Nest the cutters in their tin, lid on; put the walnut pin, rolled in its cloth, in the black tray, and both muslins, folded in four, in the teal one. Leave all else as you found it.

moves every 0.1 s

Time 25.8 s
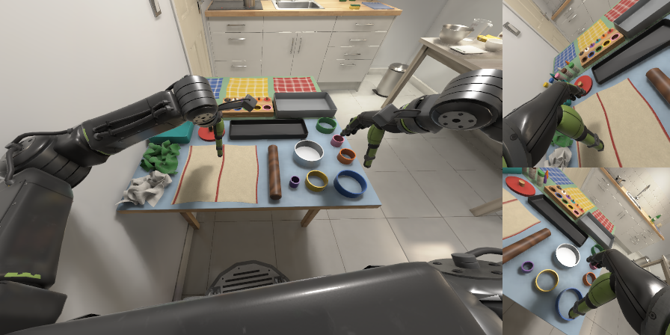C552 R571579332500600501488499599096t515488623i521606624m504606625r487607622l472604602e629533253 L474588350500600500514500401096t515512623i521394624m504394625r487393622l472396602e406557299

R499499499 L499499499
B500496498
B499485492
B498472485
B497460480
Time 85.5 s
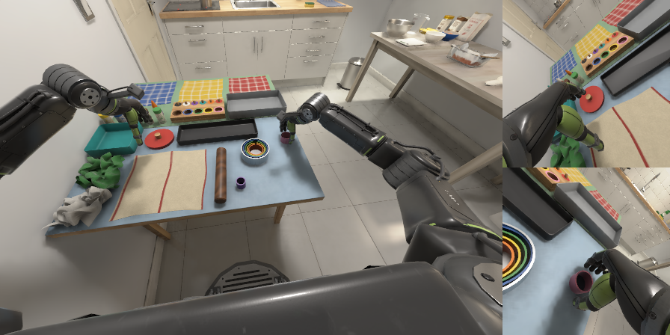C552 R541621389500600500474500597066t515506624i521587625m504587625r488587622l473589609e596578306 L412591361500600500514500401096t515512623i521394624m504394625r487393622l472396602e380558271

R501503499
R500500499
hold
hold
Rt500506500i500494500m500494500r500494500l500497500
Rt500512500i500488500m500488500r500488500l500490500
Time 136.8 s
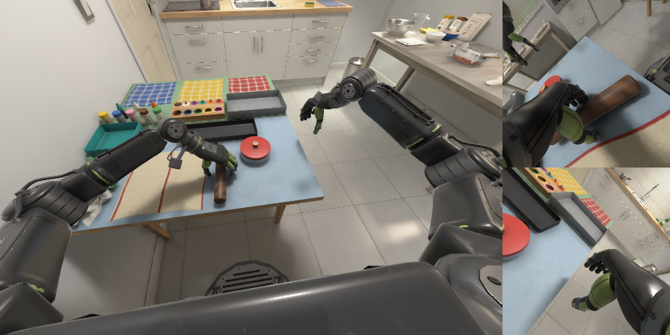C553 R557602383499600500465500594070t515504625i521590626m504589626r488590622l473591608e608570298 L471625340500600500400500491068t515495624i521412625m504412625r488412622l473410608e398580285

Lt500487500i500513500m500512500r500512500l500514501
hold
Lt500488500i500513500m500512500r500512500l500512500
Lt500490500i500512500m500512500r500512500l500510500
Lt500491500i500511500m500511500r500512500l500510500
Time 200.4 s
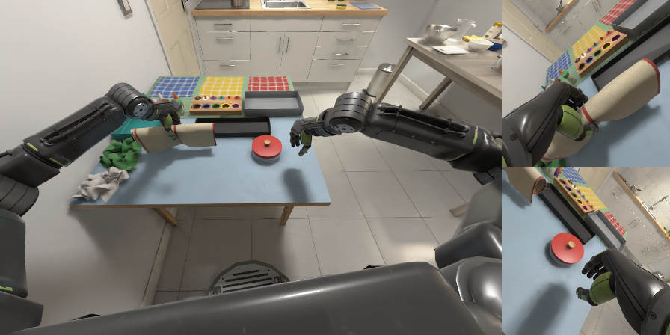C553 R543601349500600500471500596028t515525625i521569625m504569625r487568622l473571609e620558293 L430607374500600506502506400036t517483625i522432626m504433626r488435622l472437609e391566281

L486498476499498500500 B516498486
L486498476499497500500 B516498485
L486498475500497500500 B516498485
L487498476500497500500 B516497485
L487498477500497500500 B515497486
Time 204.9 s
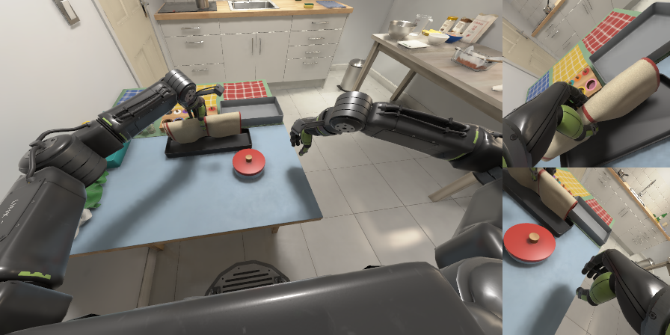C552 R539598347500600500472500596028t515525625i521569625m504569625r487568622l473571609e615556290 L451605388500600500514500401036t517483625i522432626m504433626r488435622l472437609e413561300

L505499511
L503499507
L503499504
hold
hold
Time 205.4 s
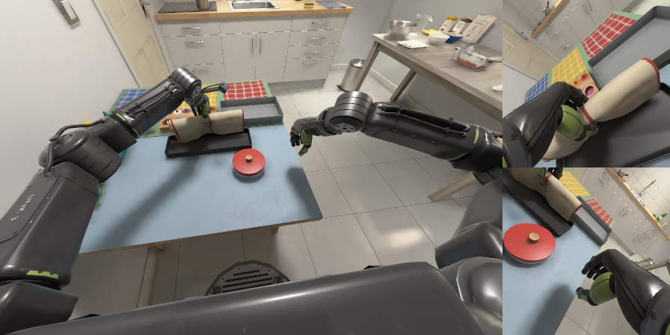C552 R539598347500600500472500596028t515525625i521569625m504569625r487568622l473571609e615556290 L454605393500600500514500401036t517483625i522432626m504433626r488435622l472437609e418561302

L499498499
hold
hold
hold
hold
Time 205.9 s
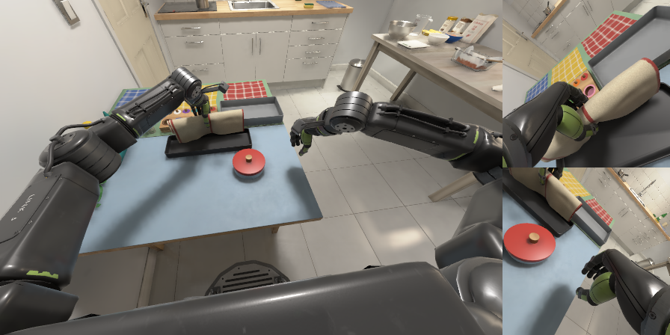C552 R539598347500600500472500596028t515525625i521569625m504569625r487568622l473571609e615556290 L454605393500600500514500401036t517483625i522432626m504433626r488435622l472437609e418561302

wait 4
L499499499
L499500499499501500500
L499502498
L500503498500501500500
L499504498501502500500t500471492i499516495m501509497l500502500
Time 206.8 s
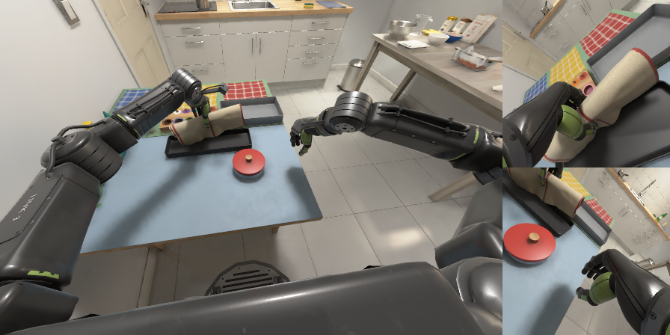C552 R539598347500600500472500596028t515525625i521569625m504569625r487568622l473571609e615556290 L454606393500600499513499401032t517480625i522433626m504434625r488434622l472437609e419562302

L499505497501503500500
L499507496500503500500
L500508496500503500500
L500508495
L500507493500501500500
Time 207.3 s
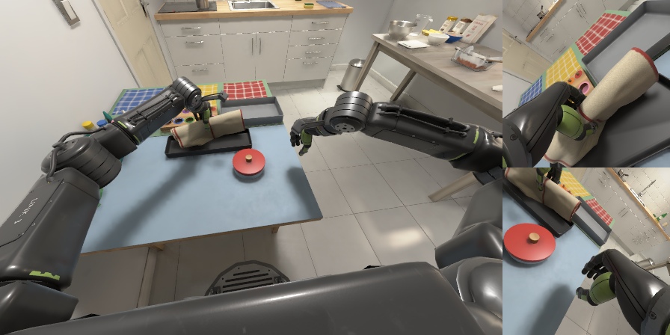C552 R539598347500600500472500596028t515525625i521569625m504569625r487568622l473571609e615556290 L454611392500600500508500400032t517480624i521433626m504434626r488435622l472437610e417565301

L500505491
L501504490
L501504490
L500504490
L501504489499500500500
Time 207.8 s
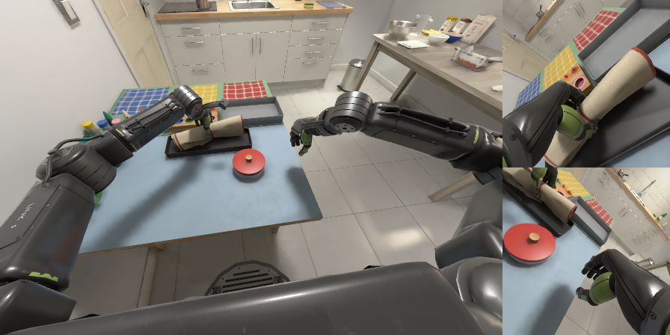C552 R539598347500600500472500596028t515525625i521569625m504569625r487568622l473571609e615556290 L455615388500600500508500400032t517480624i521433626m504434626r488435622l472437610e413567299

L501504489497500499500
L500504490497500499500
L501504490497500500500
L501504491
L500503493499500500500e498500499
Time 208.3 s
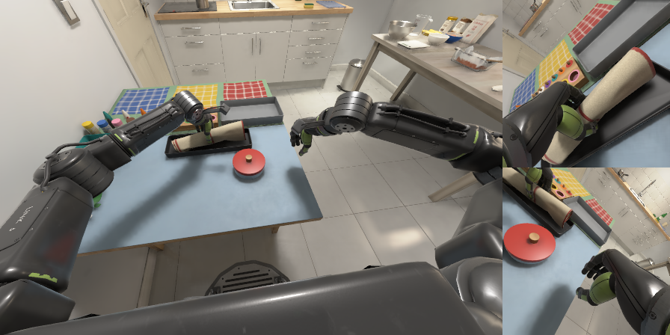C552 R539598347500600500472500596028t515525625i521569625m504569625r487568622l473571609e615556290 L455618382500600495508495400032t517480624i521433626m504434626r488435622l472437610e411569298

L500503495e499499500
L500502497
L499502497
hold
hold
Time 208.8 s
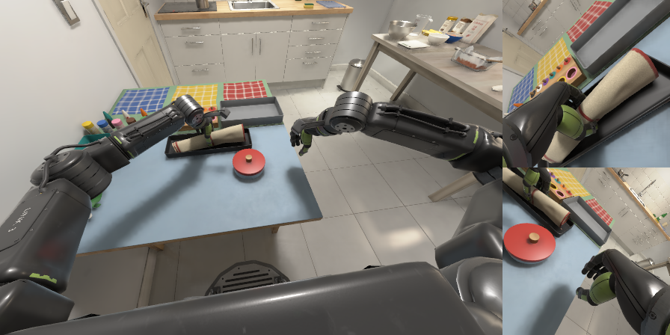C552 R539599347500600500472500596028t515525625i521569625m504569625r487568622l473571609e615556290 L456620380500600495508495400032t517480624i521433626m504434626r488435622l472437610e410569297

hold
L500499499
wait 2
L499500499
L499501499
L499502498t500471492
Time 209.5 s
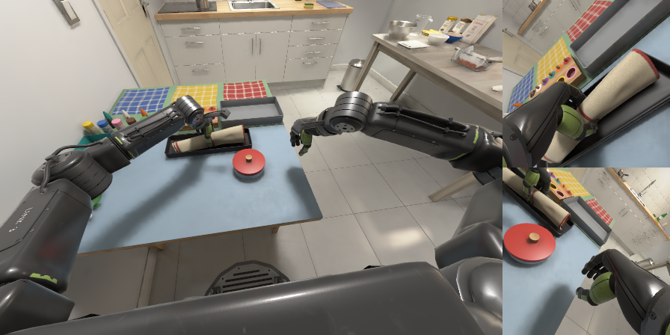C552 R539599347500600500472500596028t515525625i521569625m504569625r487568622l473571609e615556290 L456621381500600495508495400031t517480624i521433626m504434626r488435622l472437610e411570297

L500503498
L499503499
L499502499
L500502499
L500502498
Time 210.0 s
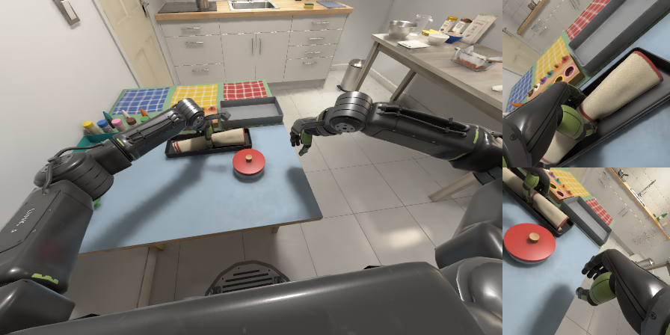C552 R539599347500600500472500596028t515525625i521569625m504569625r487568622l473571609e615556290 L456623380500600495508495400031t518480624i521433626m504435625r488436622l472437610e411571297

Ll501503499
L499500499
hold
hold
Ll501502500
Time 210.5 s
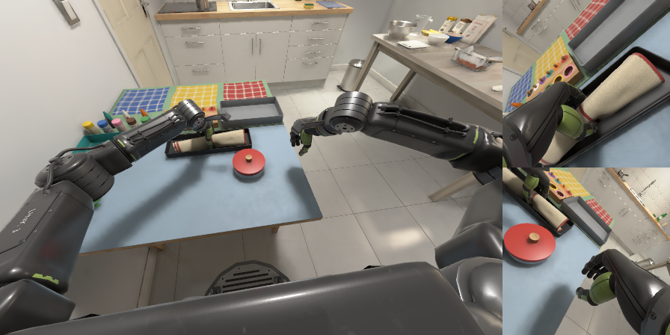C552 R539598347500600500472500596028t515525625i521569625m504569625r487568622l473571609e615556291 L456624380500600495508495400031t518480624i521433626m504435625r488436622l472437609e411571297

Lt499479495i499510497m500502498r500499500l501498500
Lt498494499i500497500m500492500r500490500l499488501
L499499499t497506500i500488500m500488500r500485500l499483500
Lt498509500i500486500m500485500r500485500l500485500
Lt499511500i500486499l502490499
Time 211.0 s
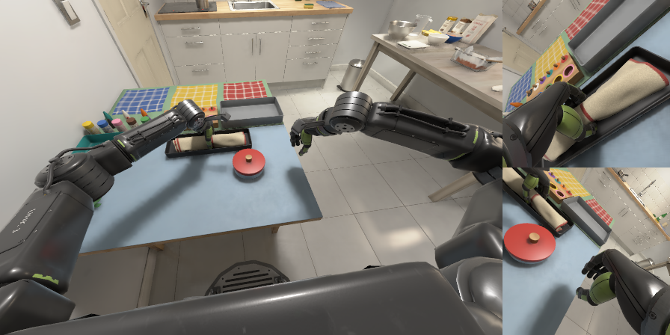C552 R539598348500600500472500596028t515525625i521569625m504569625r487568622l473571609e615556291 L456624380500600495508495400043t515483624i521425625m504426625r488422622l471421610e411571297

Lt500506500i500489499m499491500
Lt500502500i500494500m499493501
Lt500499500i500501501m499493501l500499500
Li500504501m500493501
Li500504500m500493501
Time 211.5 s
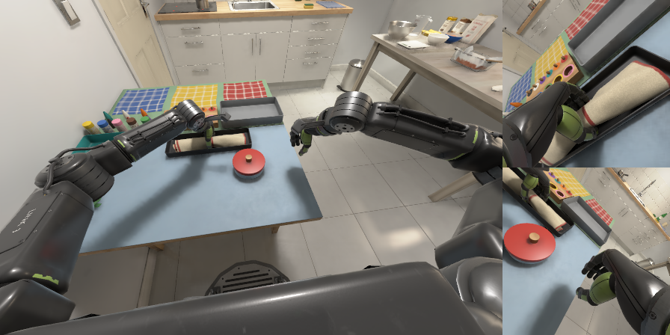C552 R539599348500600500472500596028t515525625i521569625m504569625r487568622l473571609e615556291 L456624380500600495508495400055t515488624i521416625m504421625r488418622l473416609e411571297

L499498500m500492501
hold
hold
L499498500m500493500
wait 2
L499497500
L499496500t500501500
L499494500m499495500
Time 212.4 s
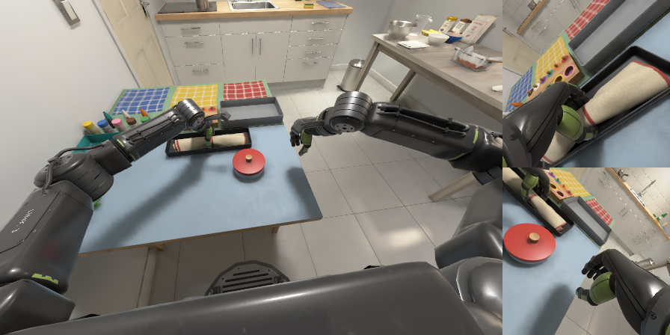C552 R539599348500600500472500596028t515525625i521569625m504569625r487568622l473571609e615556291 L456623380500600495508495400054t515486624i521419625m504416625r488418622l473416609e411571297

L499492500t500502500
L499490499501500500500m499498500
L500488498m500500501
L500487498501500500500m501504500
L499485499501500500500m501505500
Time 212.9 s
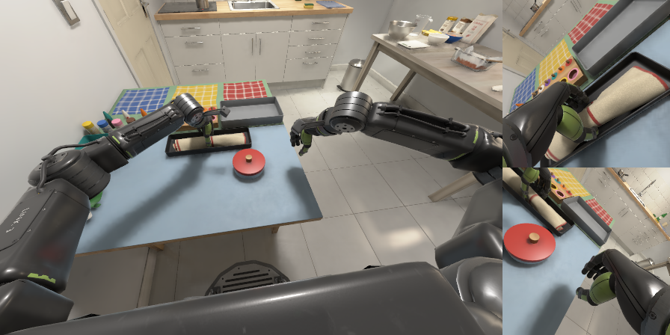C552 R539599347500600500472500596028t515525625i521569625m504569625r487568622l473571609e615556291 L456619380500600496508496400057t515488624i521419625m503414626r488418622l473416609e410569297

L499485499501500500500
L500485499501500500500m500502500
L500485499501500500500
L499484499502500500500
L499486499
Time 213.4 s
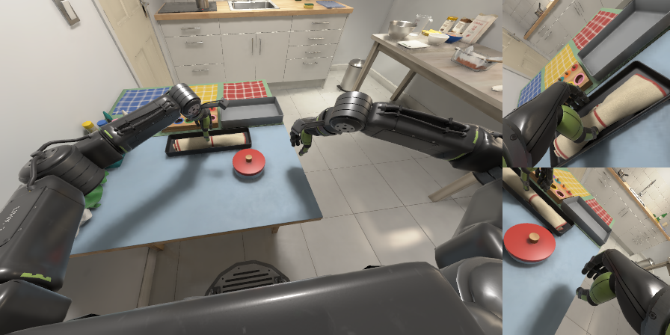C552 R539599347500600500472500596028t515525625i521569625m504569625r487568622l473571609e615556291 L456610380500600499508499400055t515488624i521419625m504418626r488418622l473416609e408566297

L499488498t500499500e498493500
L499490498e499493501
L499492499501500500500e499494501
L500494499e500499500
L500496499e501501500
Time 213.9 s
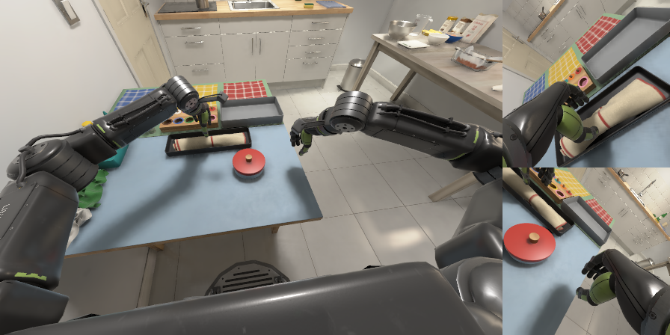C552 R539598347500600500472500596028t515525625i521569625m504569625r487568622l473571609e615556291 L456605380500600500508500400054t515488624i521419625m504418626r488418622l473416609e408563297

Le500498500
hold
L499498499
hold
B500500501
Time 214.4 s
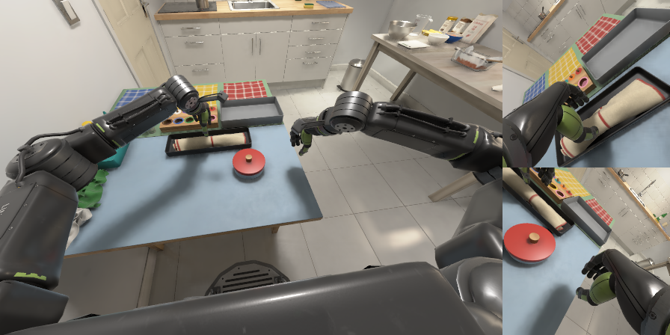C552 R539598347500600500472500596028t515525625i521569625m504569625r487568622l473571609e615556291 L456605380500600500508500400054t515488624i521419625m504418626r488418622l473416609e408562297

L499499499 B498500509
B494500524
B490499541
B487499554
B485499562
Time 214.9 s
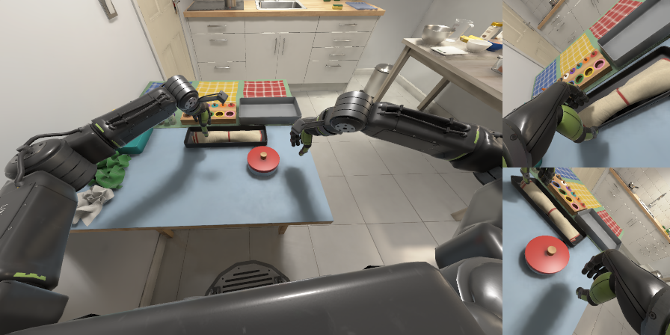C553 R539600347500600500471500596028t515525625i521569625m504569625r487568622l473571609e616558291 L455607380500600500509500400054t515487624i521419625m504418626r488418622l473416609e408564296

B484499565
B485499563
B487499556
B489499544
B493500529
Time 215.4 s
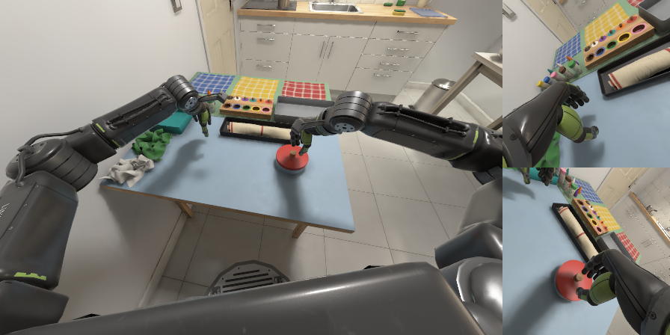C552 R541601349500600500471500596028t515525625i521569625m504569625r487568622l473571609e618559293 L458608381500600500509500400054t515487624i521419625m504418626r488418622l473416609e411565298

hold
hold
hold
hold
hold
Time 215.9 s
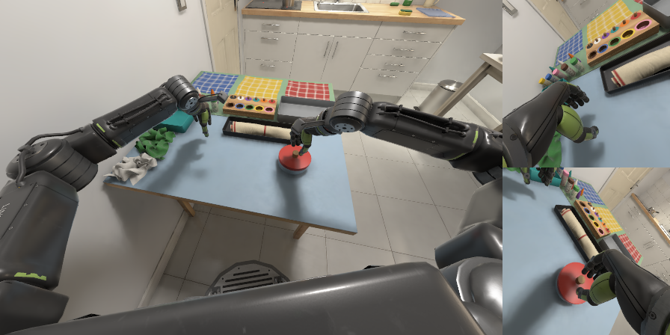C552 R541601349500600500471500596028t515525625i521569625m504569625r487568622l473571609e618559293 L458608381500600500509500400054t515487624i521419625m504418626r488418622l473416609e410565297

hold
hold
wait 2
Lt500503501i500496501m500499500r500501500
Lt500510501i501488501m500493500r500515495l501507500
Lt500518500i502482500m501484500r501535478l503527493
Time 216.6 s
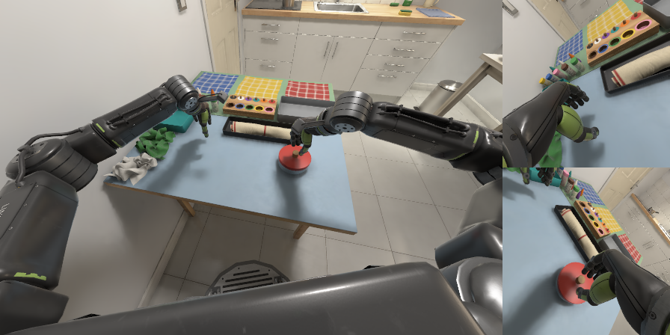C552 R541601349500600500471500596028t515525625i521569625m504569625r487568622l473571609e618559293 L458608381500600500509500400061t515491625i521414626m504416626r488422621l473418610e410565298

Lt500520498i502483499m502479500r502537458l507544471
Lt500515498m502483500r503524452l505535455
Li501494498r501506470l503515460
Lr500501487l500502481
Lr500500496
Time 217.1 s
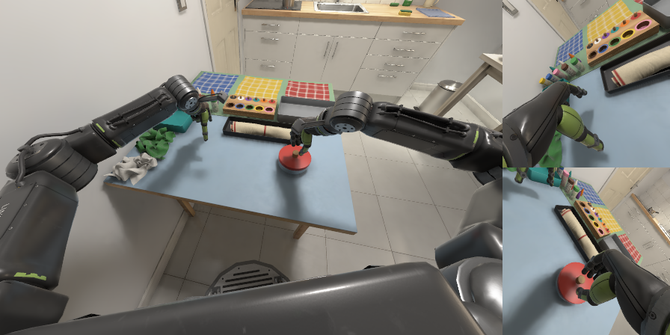C552 R541601349500600500471500596028t515525625i521569625m504569625r487568622l473571609e618559293 L458608381500600500509500400096t515512623i523398625m506394626r490459569l479461563e410565298

Lt500495501i500504500m500505499l500500497
L498499497t500489502i500509500m500511500r500500498l500499497
L496499496500501500500t500485501m500511500
L493499495t500488500i501505498m500512500
L491499493500502500500t500491500i501507499m500511500
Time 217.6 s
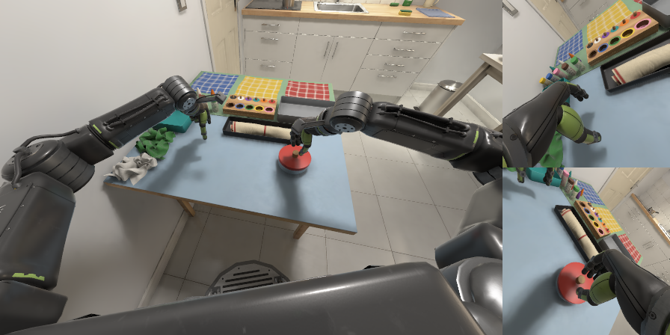C552 R541601349500600500471500596028t515525625i521569625m504569625r487568622l473571609e618559293 L456608380500600500508500400075t515497625i523408626m506407626r490460566l478461560e409565297

L488499490500503500500t500489500i500510500m500512500
L486499488500503500500t500488500i500512500m500512500
L483499487500503500500t500490500i500511500m500512500
L481499485500504500500t500491500i500512500m500512500
L481499484500504499500t500491500i500512500m500511500
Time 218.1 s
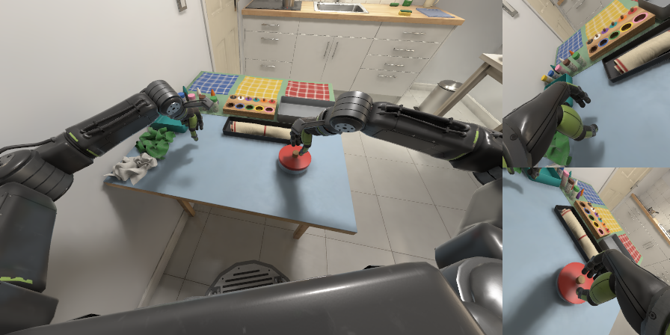C552 R541601349500600500471500596028t515525625i521569625m504569625r487568622l473571609e618559293 L448608374500600500502500400043t515483625i524425626m506426626r490460566l478461560e400566291

L481499484500504499500t500491500i500506500m500506500
L481500485500504500500t500496500i500504500m500503500
L480500485500505500500m500502500
L480499485500505500500t501495499i500504499m500504499r500500499l501500499
L481499484500504500500t500498500i500501500m500500499r500501500l501500500e483497482
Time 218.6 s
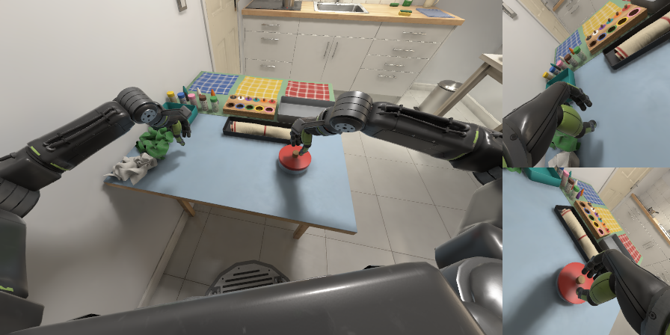C552 R541601349500600500471500596028t515525625i521569625m504569625r487568622l473571609e618559293 L439608367500600500494500400028t515475625i524432626m506433626r490460566l478461560e389567281

L481499484500504500500t500499500m500499500r500500501e483495481
L481499485500504500500r500500501
L481499485499504500500
L481499485500504500500
L481499484500504500500
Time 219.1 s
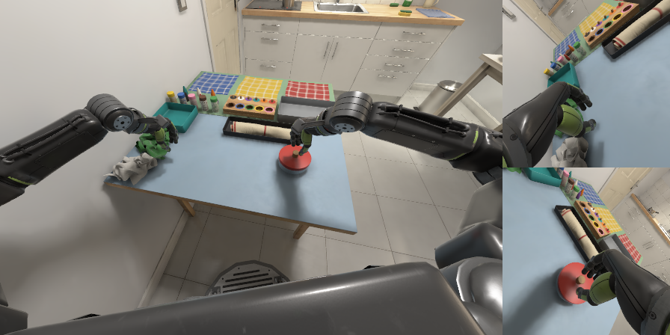C552 R541601349500600500471500596028t515525625i521569625m504569625r487568622l473571609e618559293 L429608359500600500487500401026t515473625i524433626m506433625r490460566l479461560e381565271

L481500484500504500500
L481499485500505500500
L481499485500505500500
L481499485500504499500
L481500484499504499500
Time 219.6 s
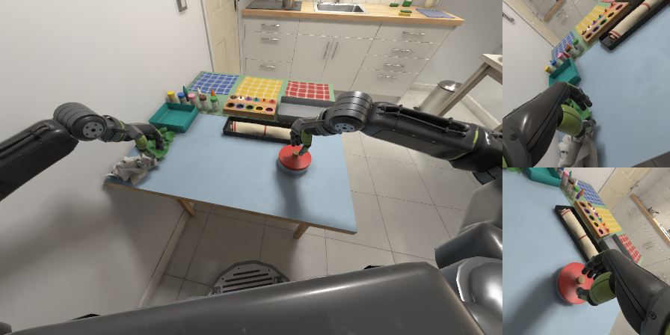C552 R541601349500600500471500596028t515525625i521569625m504569625r487568622l473571609e618559293 L417608350500600500478500403026t515473625i524433626m506433625r490460566l479461560e375564259

L481499484500504500500
L482499485500504500500
L482499485500504500500
L482500485500504500500
L483502486500504500500
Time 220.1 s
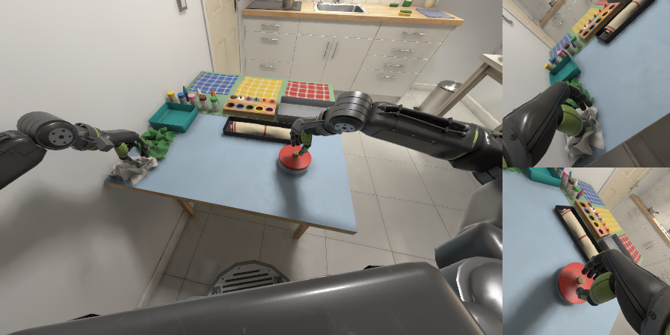C552 R541601349500600500471500596028t515525625i521569625m504569625r487568622l473571609e618559293 L408608342500600500471500404026t515473625i524433626m506433625r490460566l479461560e371562248

L485506488500504500500
L487510490
L489514493
L491516495
L494515497
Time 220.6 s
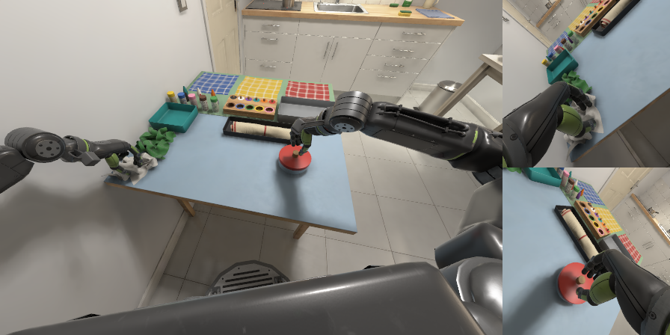C553 R542601346500600500471500596028t515525625i521569625m504569625r487568622l473571609e619558289 L401615334500600500466500406026t515473625i524433626m506433625r490460566l479461560e370562240

L496512497
L497509497
L498506498
L499504499
hold
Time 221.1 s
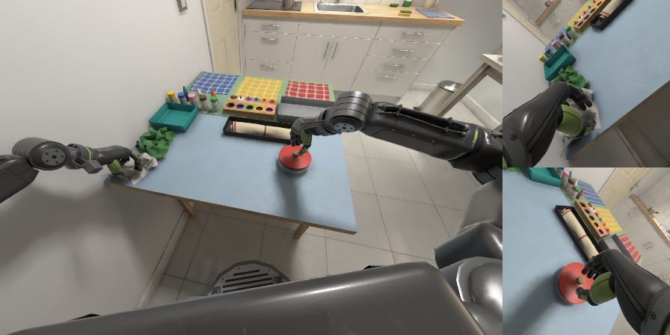C553 R542601346500600500471500596028t515525625i521569625m504569625r487568622l473571609e619558289 L399620333500600500466500406026t515473625i524433626m506433625r490460566l479461560e370563239

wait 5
L502499500
hold
L501499499
hold
hold
L499500499
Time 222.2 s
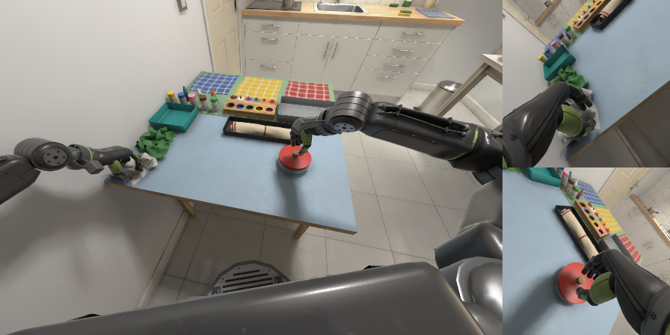C552 R541601349500600500471500596028t515525625i521569625m504569625r487568622l473571609e618559294 L398621336500600500467500406026t515473625i524433626m506433625r490460566l479461560e370563242

L498502500
L498505501
L498508501
L499509500
L500508499
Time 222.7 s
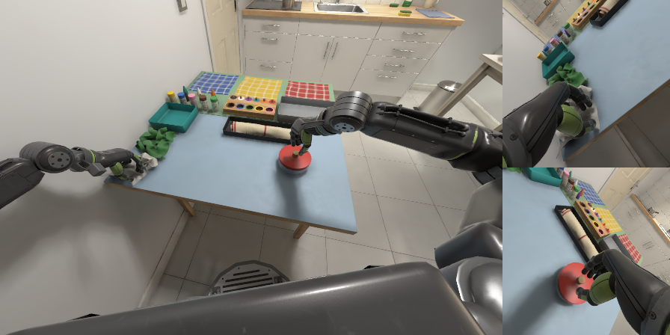C552 R541601350500600500471500596028t515525625i521569625m504569625r487568622l473571609e618559294 L397624337500600500467500406026t515473625i524433626m506433625r490460566l479461560e370565242

L500506499
L500504499
L501502499
hold
hold
